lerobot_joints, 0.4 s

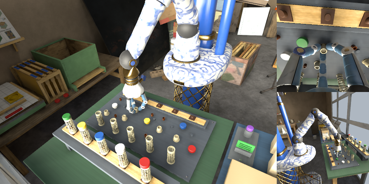R joints -11 38 -24 112 25 36 -92, 486 -59 18, -1 0 -100, 44 90 0, 17, tips 0 -15 147, 15 9 147, -14 8 147. Torso joints 518. Base. Camera 946 337 566, -62 -50 -60, -57 82 -9
{"j1.pos": -11.4, "j2.pos": 38.2, "j3.pos": -23.9, "j4.pos": 111.6, "j5.pos": 25.1, "j6.pos": 35.7, "j7.pos": -92.4, "grip.pos": 12, "thumb_x.pos": 0.0, "thumb_y.pos": -14.6, "thumb_z.pos": 147.2, "index_x.pos": 15.5, "index_y.pos": 9.3, "index_z.pos": 146.6, "middle_x.pos": -14.4, "middle_y.pos": 8.5, "middle_z.pos": 146.9, "t1.pos": 518.1, "forward.pos": 0.0, "left.pos": 0.0, "turn_left.pos": 0.0}

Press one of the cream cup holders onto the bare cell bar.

{"j1.pos": -12.1, "j2.pos": 36.2, "j3.pos": -24.8, "j4.pos": 112.3, "j5.pos": 24.0, "j6.pos": 37.0, "j7.pos": -91.7, "grip.pos": 0, "thumb_x.pos": 0.0, "thumb_y.pos": -2.6, "thumb_z.pos": 141.1, "index_x.pos": 1.8, "index_y.pos": 1.0, "index_z.pos": 139.9, "middle_x.pos": 0.4, "middle_y.pos": 0.3, "middle_z.pos": 138.9, "t1.pos": 518.1, "forward.pos": 0.2, "left.pos": 0.1, "turn_left.pos": 0.0}
